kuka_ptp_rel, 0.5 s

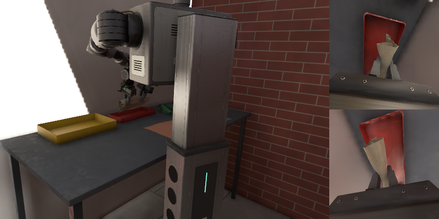R joints 86 15 -115 63 -44 9 30, 680 -122 115, 21 28 -94, -88 -36 -31, 19. L joints 84 -3 -109 64 -59 -15 87, 637 -7 114, 35 -7 -93, 88 36 30, 19. Torso joints 805. Base. Camera -736 520 448, 83 -49 -25, -50 -87 4

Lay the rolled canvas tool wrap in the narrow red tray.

R: PTP_REL {A1 -1.99, A2 0.56, A3 -0.77, A4 0.69, A5 2.01, A6 -1.56, A7 -0.18}
R: GRIP(9.7)
L: PTP_REL {A1 -2.32, A2 -0.59, A3 -1.03, A4 -0.57, A5 1.71, A6 -1.60, A7 -0.10}
L: GRIP(9.7)
